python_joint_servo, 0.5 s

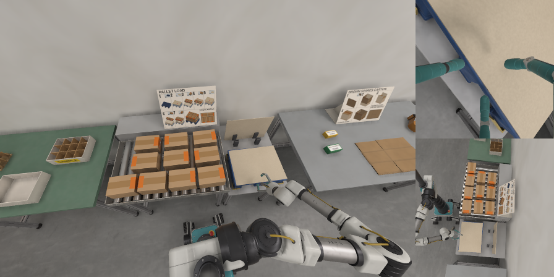R joints 86 113 -122 125 -137 30 -78, 322 -478 -27, 54 -6 -84, 33 -90 28, 67, tips 0 -40 200, 34 20 199, -34 20 200. Torso joints 350. Base. Head -12 57. Camera 75 -26 1068, 53 -11 -84, -21 -98 -1
arm.servo_j([1.507, 1.977, -2.129, 2.177, -2.398, 0.528, -1.370])
arm.gripper.move(0.067)
arm.move_thumb(0.000, -0.040, 0.200)
arm.move_index(0.034, 0.020, 0.199)
arm.move_middle(-0.034, 0.020, 0.200)
torso.move(0.350)
base.move(0.000, 0.000, 0.000)
head.move(-0.209, 0.993)

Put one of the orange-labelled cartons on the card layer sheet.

arm.servo_j([1.445, 2.038, -2.053, 2.222, -2.343, 0.527, -1.427])
arm.gripper.move(0.090)
arm.move_thumb(0.000, -0.051, 0.200)
arm.move_index(0.044, 0.026, 0.199)
arm.move_middle(-0.044, 0.026, 0.200)
